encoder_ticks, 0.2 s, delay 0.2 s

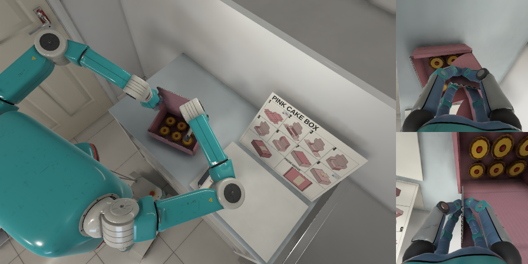R joints 53 52 -43 110 62 -95 8, 494 -246 1024, 31 2 -95, 62 75 22, 2, tips 0 -7 124, 8 0 123, 0 8 123, -7 0 123. L joints 102 19 -93 87 -96 71 142, 470 -27 1024, 31 2 -95, 60 77 21, 1, tips 0 7 123, 8 0 123, 0 -7 123, -8 0 123. Torso joints 523. Base. Camera 115 -464 1886, 36 22 -91, 53 -85 0
2652,2643,1563,3302,2748,969,2144,2,0,-7,124,8,0,123,0,8,123,-7,0,123,3204,2265,992,3039,952,2860,3661,1,0,7,123,8,0,123,0,-7,123,-8,0,123,523,0,0,2048

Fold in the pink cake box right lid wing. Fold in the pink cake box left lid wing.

2511,2686,1539,3502,2477,1069,2317,0,0,10,114,-12,-1,110,0,-11,111,12,-1,111,3219,2196,904,3173,711,2903,4003,0,0,-6,115,-12,1,109,1,10,113,10,1,111,523,0,0,2048
